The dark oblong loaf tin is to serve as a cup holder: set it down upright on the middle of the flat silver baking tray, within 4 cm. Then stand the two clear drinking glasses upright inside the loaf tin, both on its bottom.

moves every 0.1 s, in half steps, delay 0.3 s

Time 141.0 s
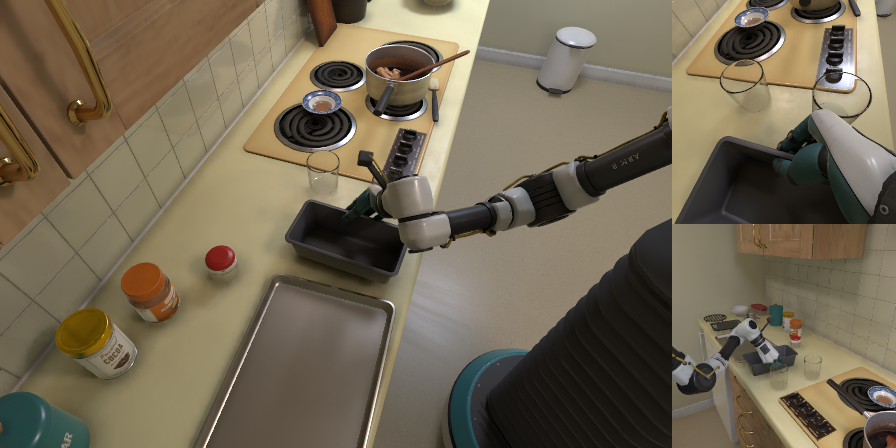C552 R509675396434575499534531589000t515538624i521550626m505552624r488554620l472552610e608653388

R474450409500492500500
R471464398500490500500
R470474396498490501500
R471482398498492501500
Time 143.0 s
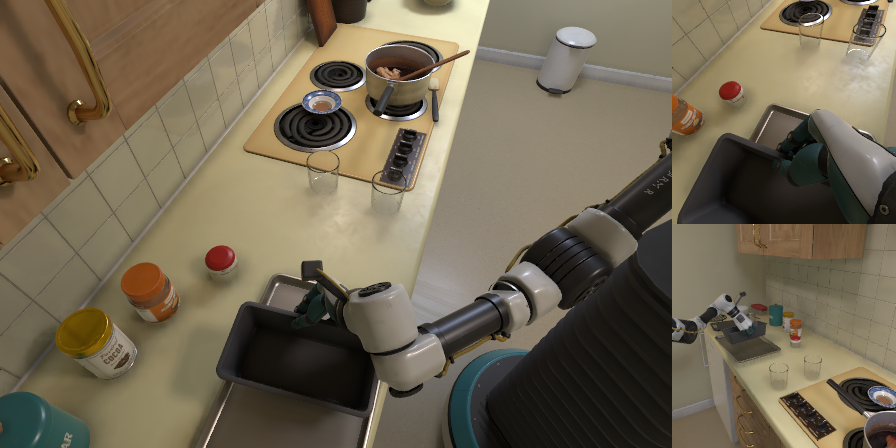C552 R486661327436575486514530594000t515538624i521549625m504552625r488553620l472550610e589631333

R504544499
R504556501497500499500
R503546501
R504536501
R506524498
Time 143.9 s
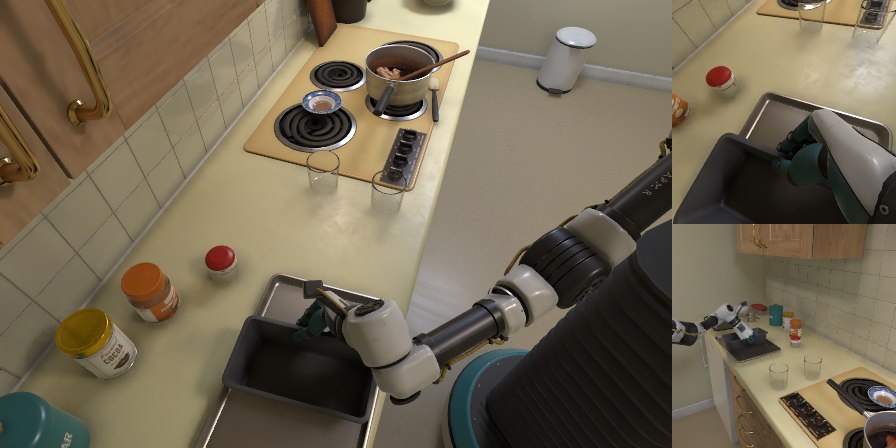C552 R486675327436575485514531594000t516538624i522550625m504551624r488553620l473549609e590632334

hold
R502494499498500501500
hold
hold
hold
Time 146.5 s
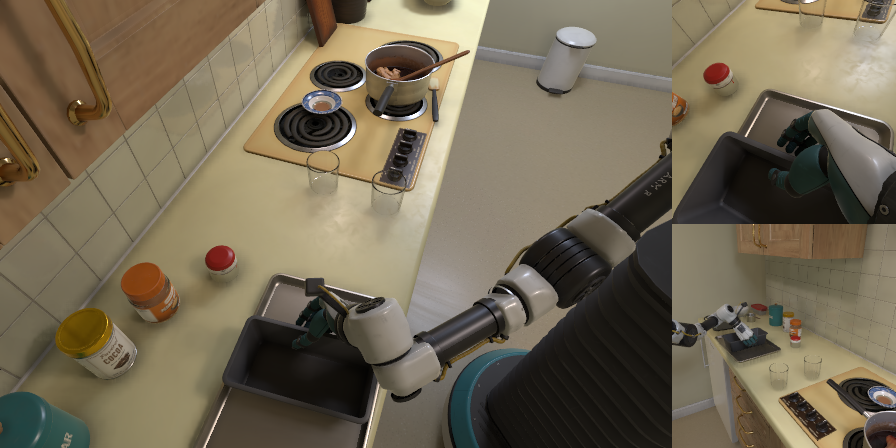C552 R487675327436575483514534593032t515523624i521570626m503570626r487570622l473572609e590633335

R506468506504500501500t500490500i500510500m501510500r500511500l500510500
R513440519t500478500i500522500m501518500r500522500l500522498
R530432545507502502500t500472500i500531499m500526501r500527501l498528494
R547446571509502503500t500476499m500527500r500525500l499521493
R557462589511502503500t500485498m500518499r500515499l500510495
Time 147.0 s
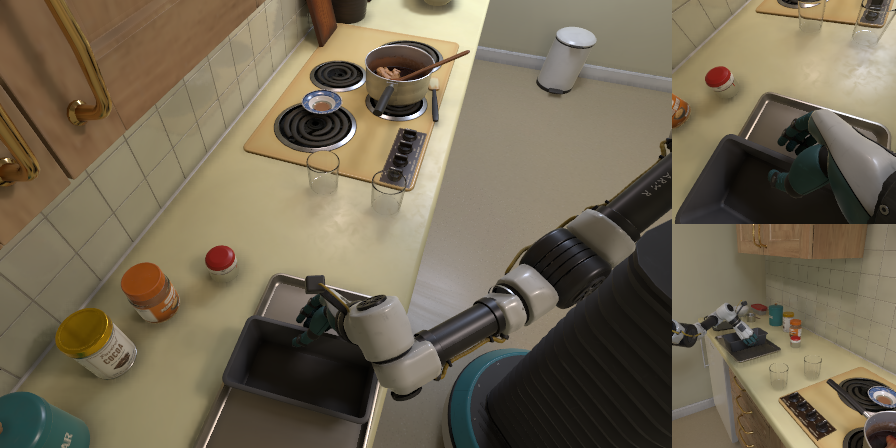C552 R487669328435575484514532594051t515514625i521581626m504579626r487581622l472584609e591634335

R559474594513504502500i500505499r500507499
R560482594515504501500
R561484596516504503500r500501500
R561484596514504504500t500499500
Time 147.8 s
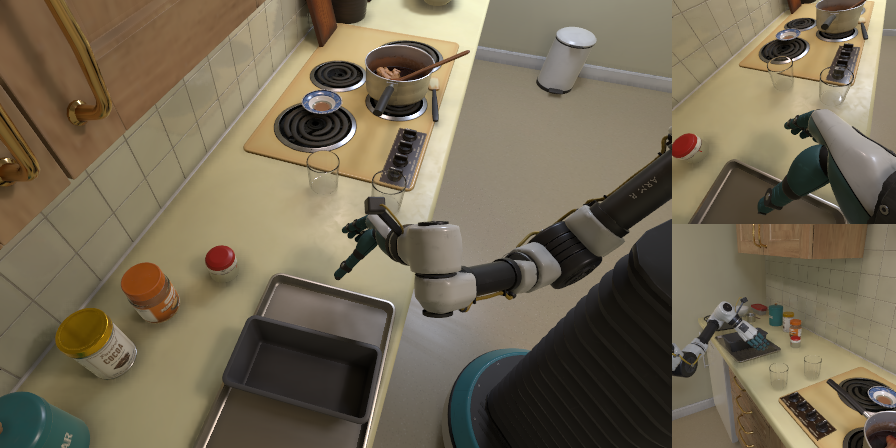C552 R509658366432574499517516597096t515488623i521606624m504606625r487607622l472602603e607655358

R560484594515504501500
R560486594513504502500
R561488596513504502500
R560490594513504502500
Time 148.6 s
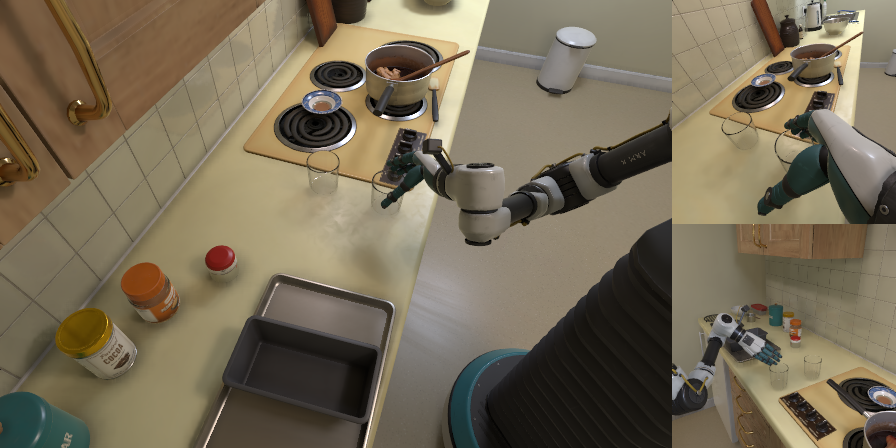C552 R534654406430570516521498598096t515488623i521606624m504606625r487607622l472602603e626653407

R506500506
hold
hold
hold
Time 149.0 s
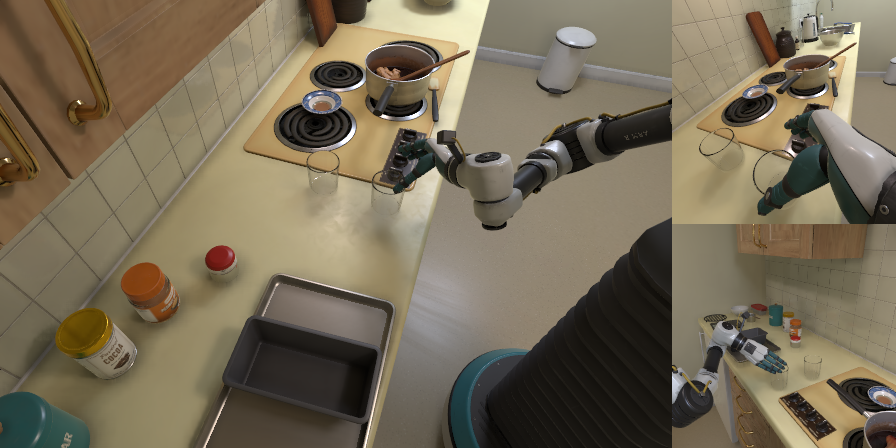C552 R538656413430568520522494597096t515488623i521606624m504606625r487607622l472602603e631646419

hold
hold
R499498496
hold
hold
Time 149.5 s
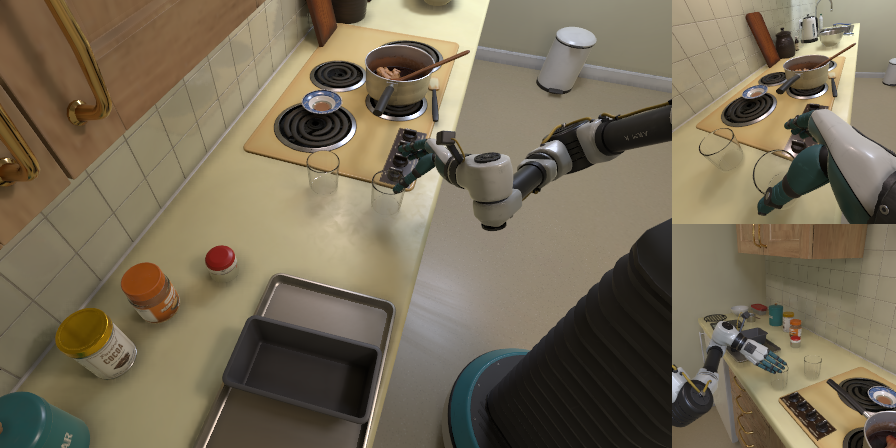C552 R538656413430568520522494597096t515488623i521606624m504606625r487607622l472602603e631646419

hold
R487522500
R475544502
R475552502
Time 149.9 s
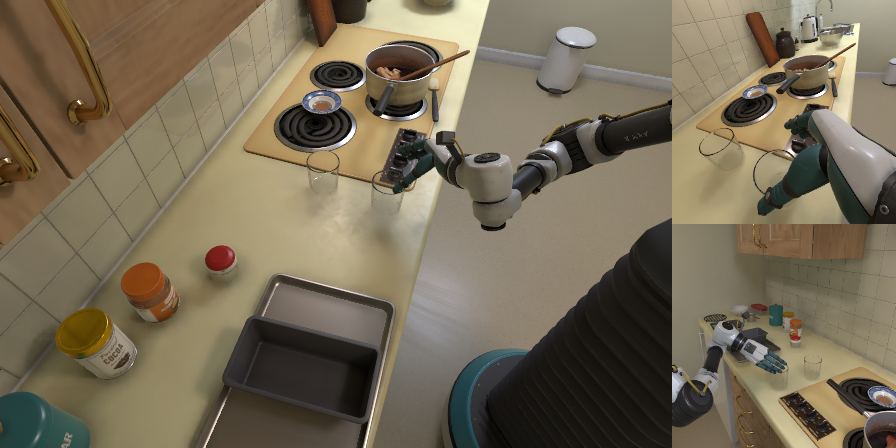C552 R538656413430568520522494597096t515488623i521606624m504606625r487607622l472602603e631646419

R485542499
R493534498
R497526499
R500514500
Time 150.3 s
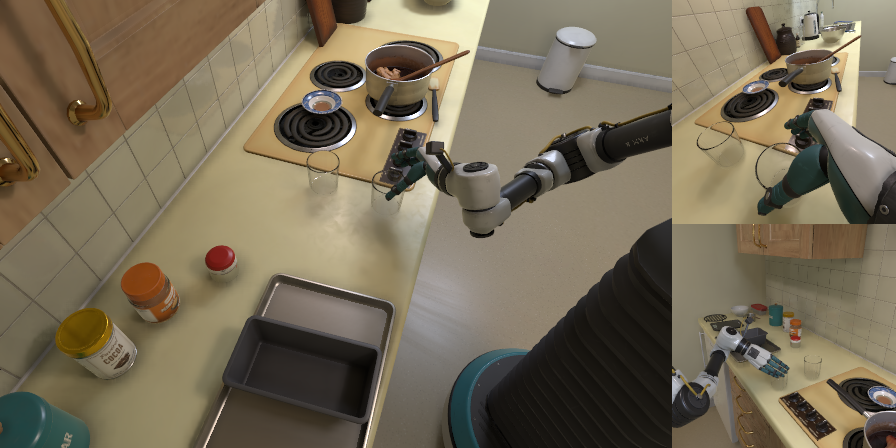C552 R534664414430569520522494597096t515488623i521606624m504606625r487607622l472602603e632651413

hold
hold
hold
Rt500507501i500495501m500495500r500495500l500495502
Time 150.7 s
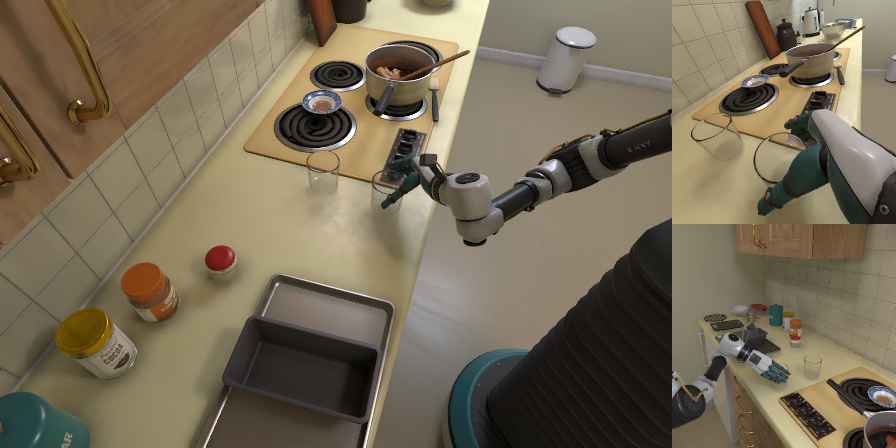C552 R533669414430568520522494597096t515488623i521606624m504606625r487607622l472602603e633652411

hold
Rt500507501i500492501m500495500r500496500l500495503
Rt500504501i500494500m500495500r500496500l499495502
Rt500498501i500495500m500495500r500496500l499495502
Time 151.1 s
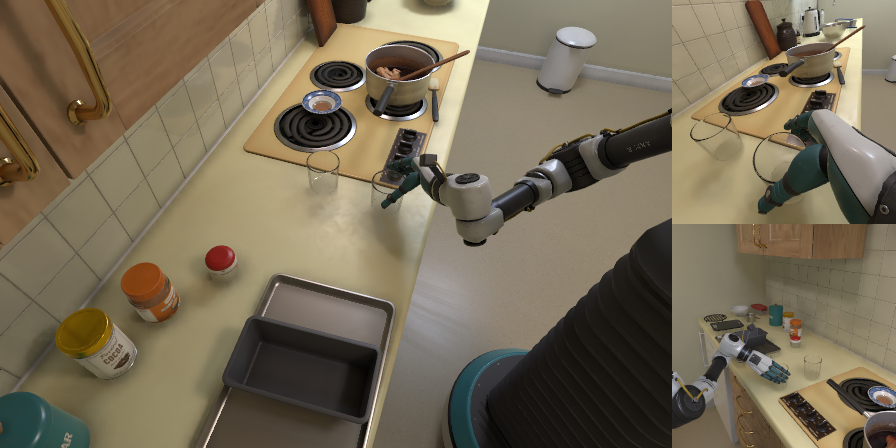C552 R533669414430568520522494597095t515492624i521601625m504602625r487602622l473596606e633652412

Ri500495500m500495500r500496500
Ri500499500m500495500r500496500l500493501
Rm500495500r500495500
Ri500501500m500495500r500495500l500496500
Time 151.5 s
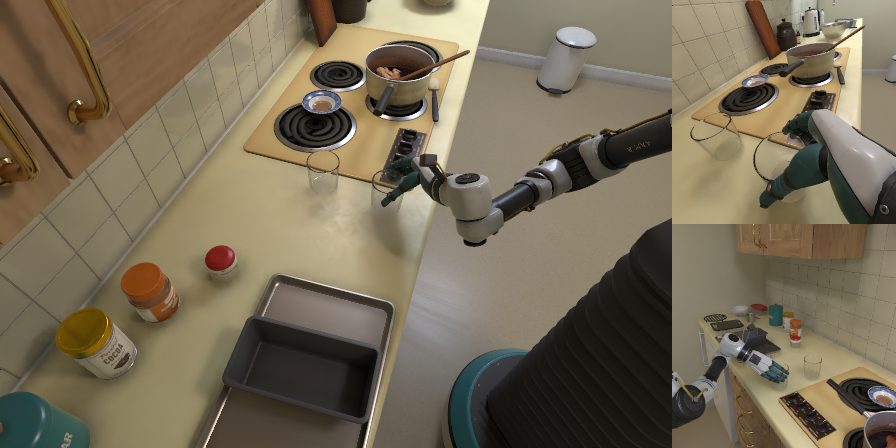C552 R533669414430568520522494597087t515493625i521595625m504596625r487598622l472591609e633652412

Rm500495500r500495500l500496500
Rt500504501i500498500m500499500r500495500l500502500
Rt500513503i500493501m500498500r500496500l500506500
Rt500521503i500489501m500496500
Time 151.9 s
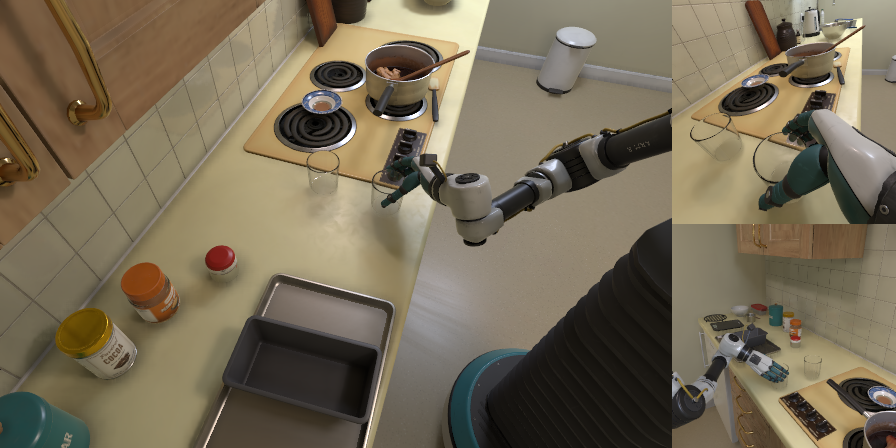C552 R533669414430568520522494597086t515492624i521595625m504591625r487592622l473583609e633652412

Rt500521502i500489501m500495500r500498500
R499492496i499489500m500494499
R497466492502492499500i499488500m500493499l500499500
R493440485501482502500t502514500
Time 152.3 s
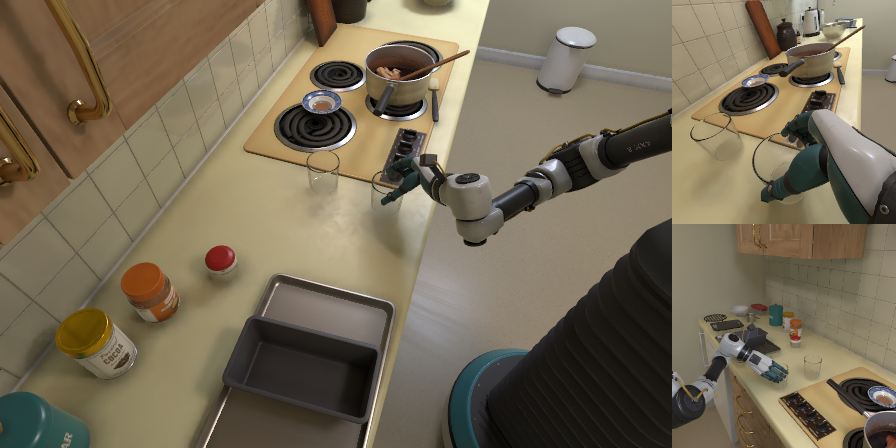C552 R533669414430568520522494597074t515502626i521591626m504590625r487588622l472590609e633652411

R487434462501472502500t502515501
R481446437500464500500
R477462419500460500500t502516500i500488500m500492499r500498500l500499500
R476470413500458500500
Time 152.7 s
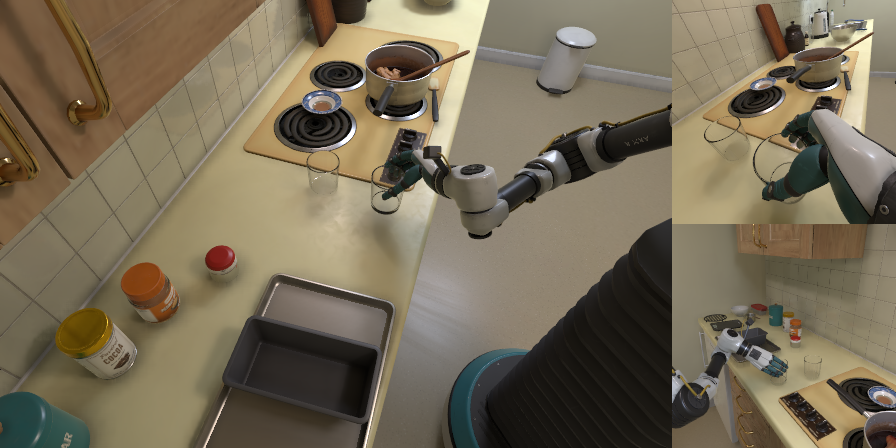C552 R532661411428568512511494599072t514502626i521590626m504589625r487587622l473588609e631648417

R473478412500460500500
R473482412500460500500
R472484410500458500500
R472484410501458502500
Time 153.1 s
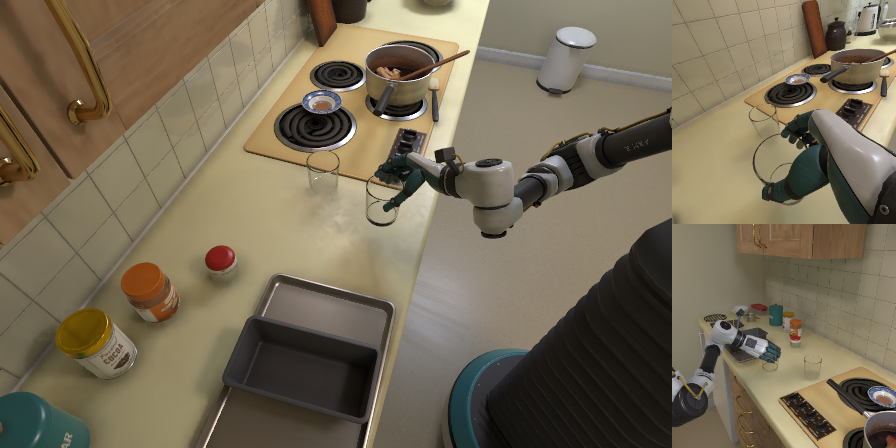C552 R527655393428569491482494598072t515502625i521589626m504588625r487586622l473587609e631653409

R473482412501460502500
R473484412500460500500i500490500m501494500
R473484412500458500500
R472484410498458501500
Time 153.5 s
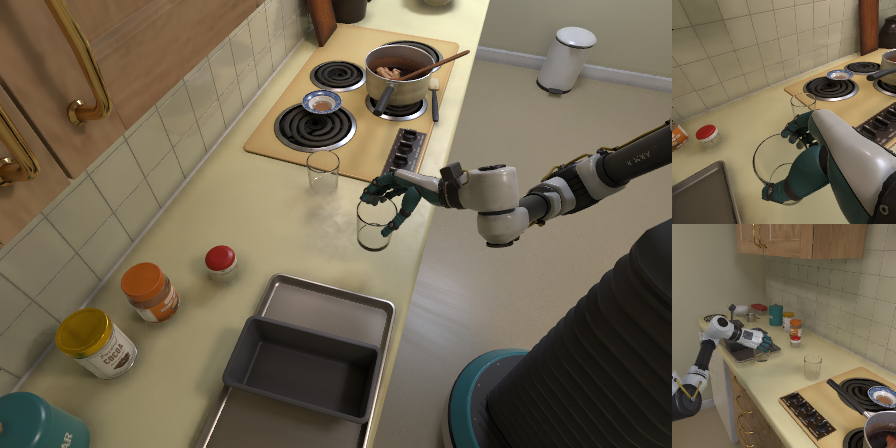C552 R521652374433569471455493589072t515502625i521589625m504588625r487586622l473587609e629659396

R472484410498458501500
R470484411500458500500
R470484411500460500500
R470482411500460500500
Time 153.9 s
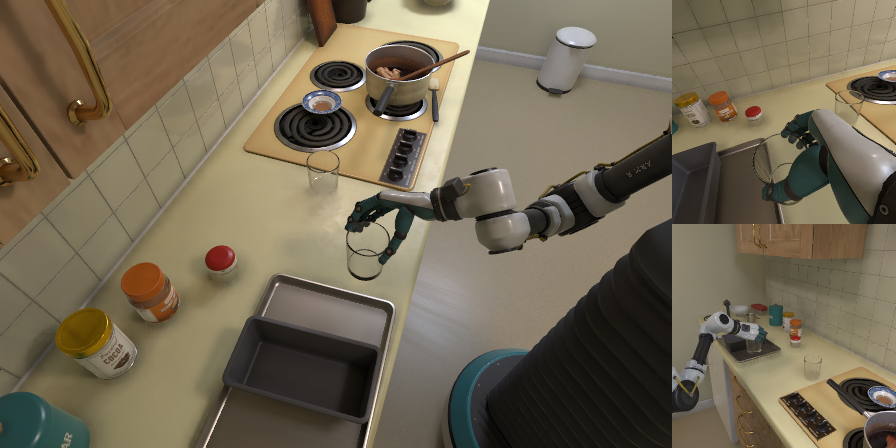C552 R515650356444568453431494572072t515502625i521589625m504588625r487585622l473587609e624661385

R472484410500460500500
R470484411500458500500
R470486411498458501500
R471486413498458501500
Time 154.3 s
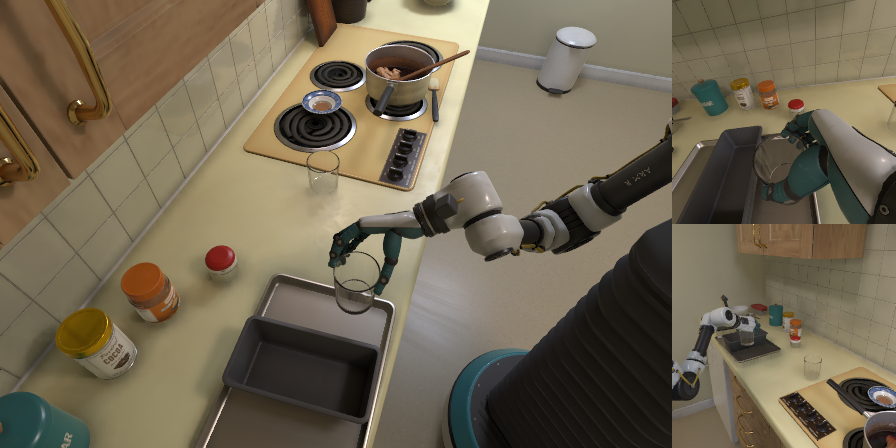C552 R509647337460569440413493549072t515502625i521589625m504588625r487585622l473587609e616660374

R474492416499460498500
R476494420500462500500
R481502435500468500500
R487506454500476500500
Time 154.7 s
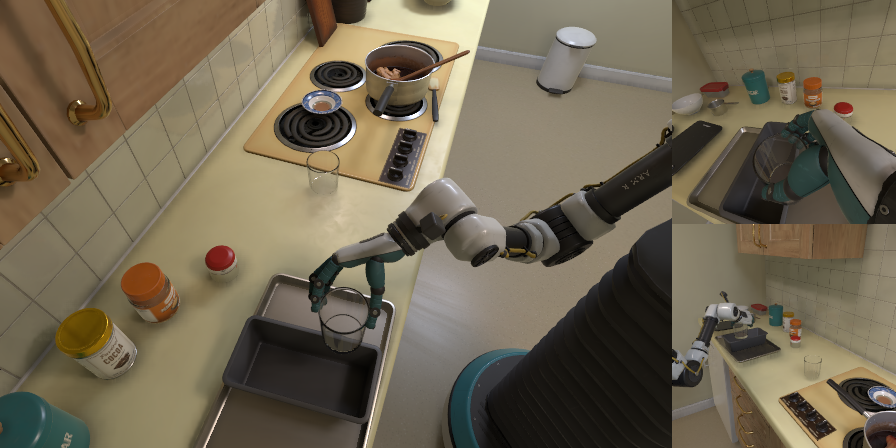C552 R504646318480569430403493522072t515502625i521589625m504588625r487585622l473587609e606655365

R494506477499486498500
hold
hold
hold
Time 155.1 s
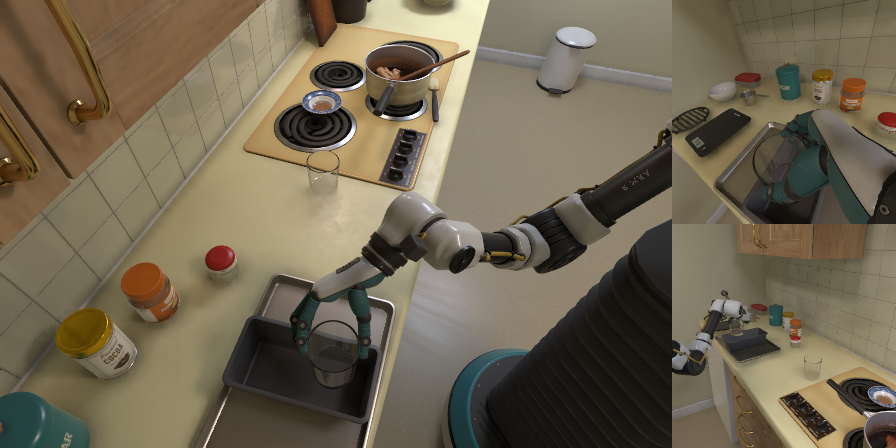C552 R500647308493569428400494504072t515502625i521589625m504588625r487585622l473587609e600651360

hold
hold
hold
hold
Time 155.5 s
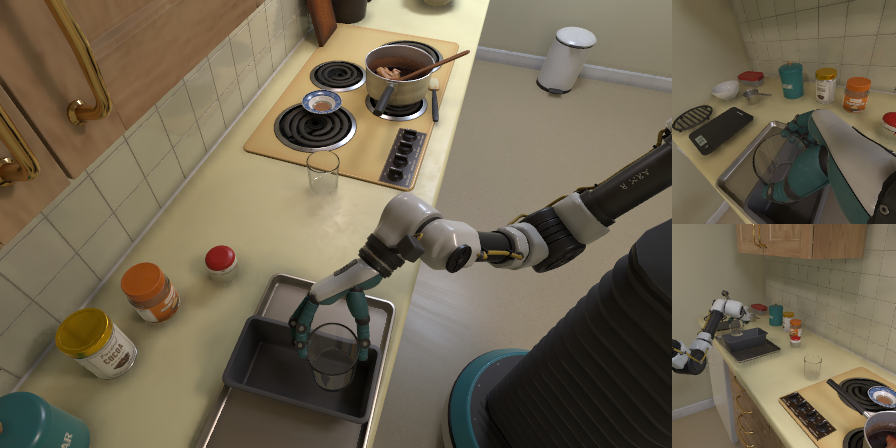C552 R501647308493569428400494504072t515502625i521589625m504588625r487585622l473587609e600651360

R506494500
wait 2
R502496499
hold
R504508499t503517501
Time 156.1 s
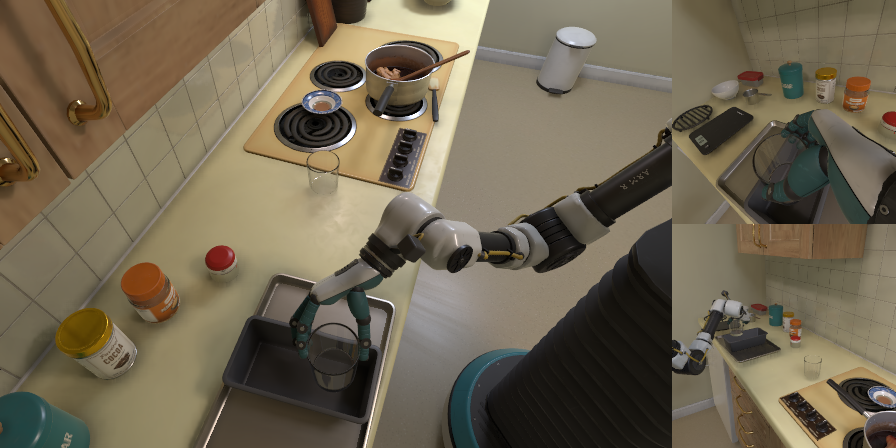C552 R501647308493569428400494504072t515502625i521589625m504588625r487585622l473587609e600651361

R503530497
R505552496
R503560497
R504560499
R504552499
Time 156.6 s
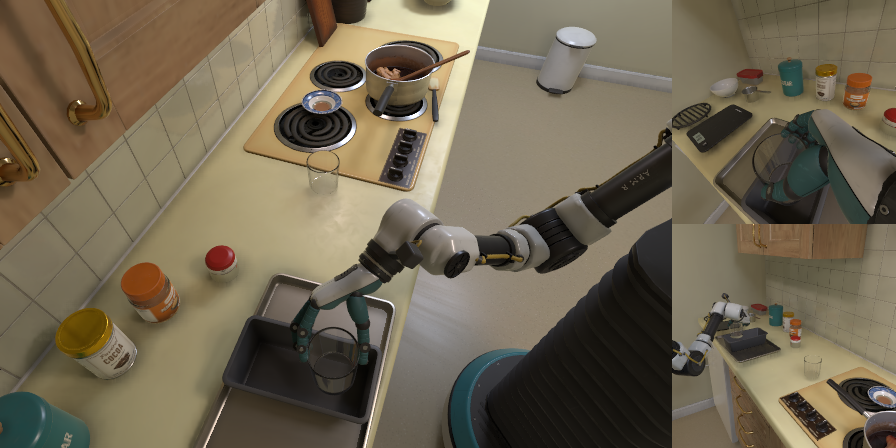C552 R501653308493569428400494504072t516502626i521589625m504588625r487585622l473587609e602652361

R504538499
R504528499t500517500
R502514499
R502504499
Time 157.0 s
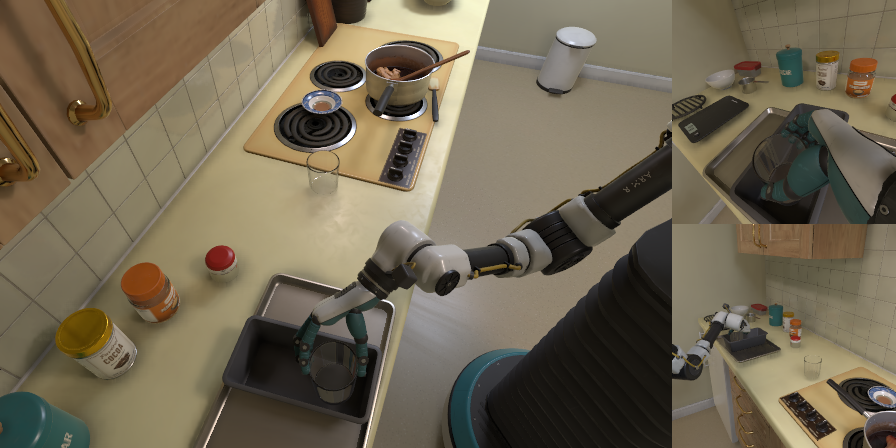C552 R501665308493569427400494504072t516502626i521589625m504588625r487585622l473587609e605654361

hold
hold
R502500499t500508501i499495500m500497500
Rt499500500i499500500m499500500
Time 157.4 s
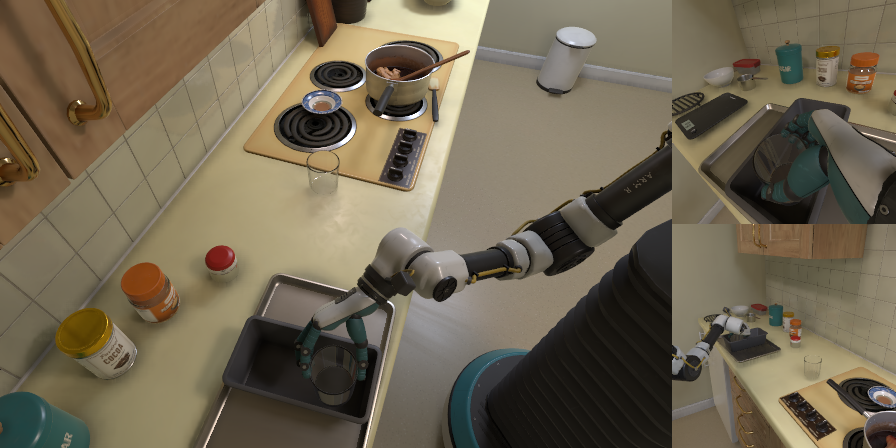C552 R501667307493568427400494504072t515502625i521589625m505588625r487585622l473587609e605654361

Rt500498500i500502500m500502500r500502500l500502500
Rt500497500i500504500m500504500r500505500
Rt500494500i500509500m500511500r500512500l500508497
Rt500493499m500509500r500512500l500510496
Rt500497500l500508497
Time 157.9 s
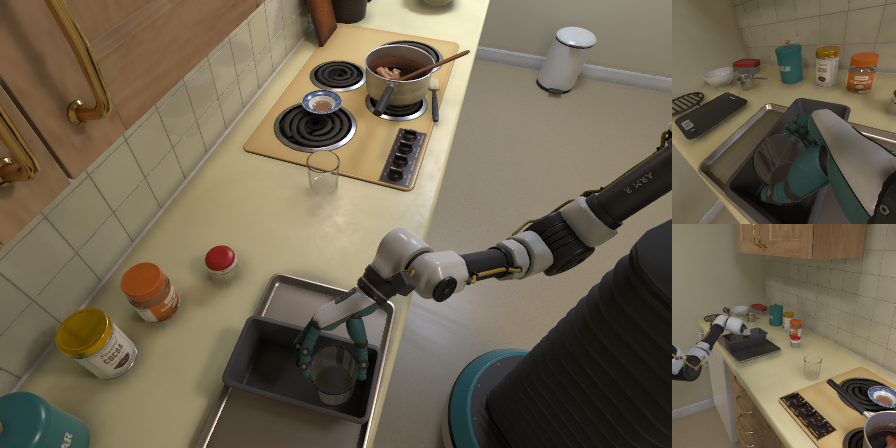C552 R501668308493569428400494504076t516499625i521591625m504590625r487586622l473589609e605654361

Rt500501500l499505498
hold
hold
hold
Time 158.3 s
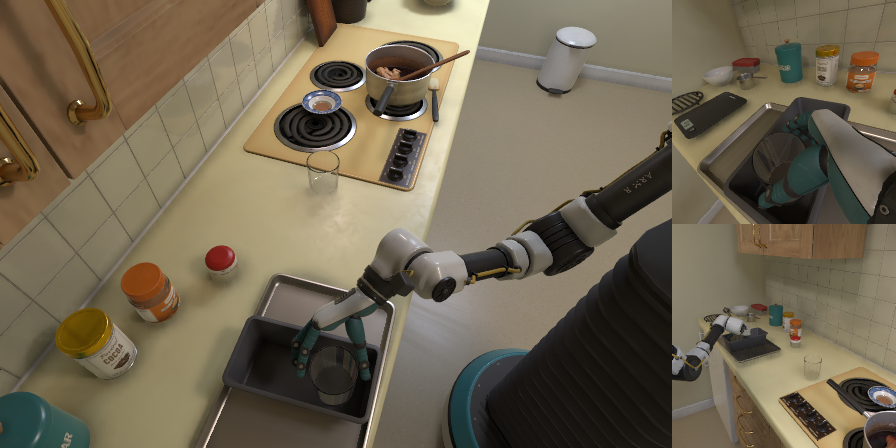C552 R501668308493569428400494504091t515493625i521599625m504599625r487599622l473598606e605654361

R503468503501506502500t500493498i500506499m500507500r500507500l500505497
R504440513503514501500
R506434549502526499500r500506500
R507452584501534497500i500501500
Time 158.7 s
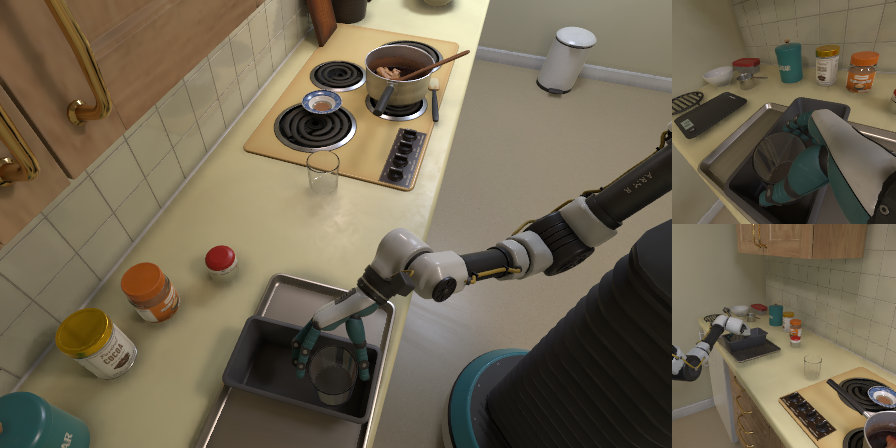C552 R501668308493569428400494504090t515495625i521600625m504599625r487600622l472599605e605654361

R507472605502538499500
R505482612502538499500
R505490612502536499500
R505492610502536499500
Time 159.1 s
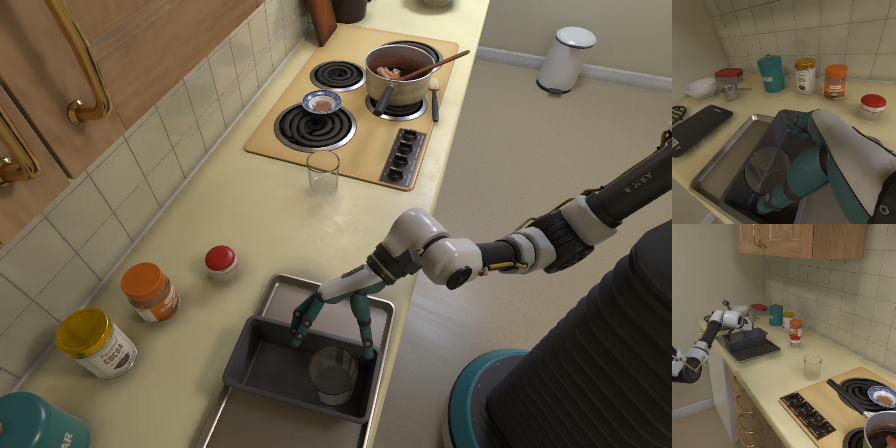C552 R501657320480570431403494523096t515488623i521605624m504606625r487607622l473601604e608656368

R504492608502536499500
R504492608501536497500
R503494611501538497500
R502494609502538499500
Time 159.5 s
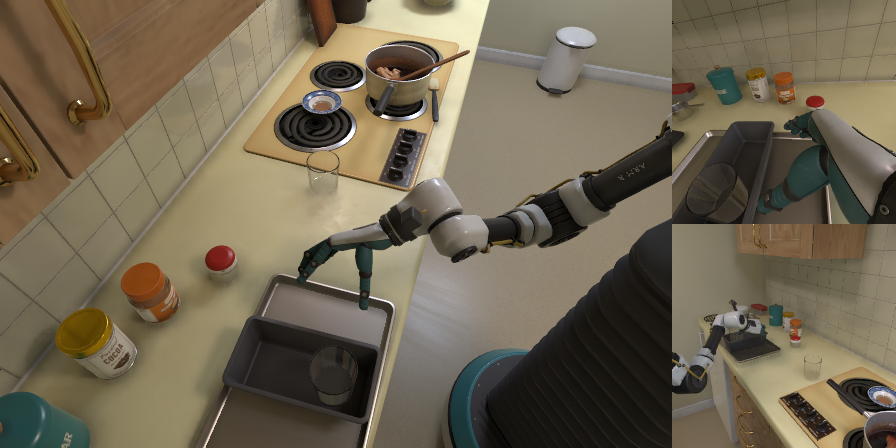C552 R501655344463570440412494548096t515488623i521604625m504606625r487607622l473602604e612656384

R502494609502536499500
R504492608502536499500
R504492608504536499500
R502492609504536499500
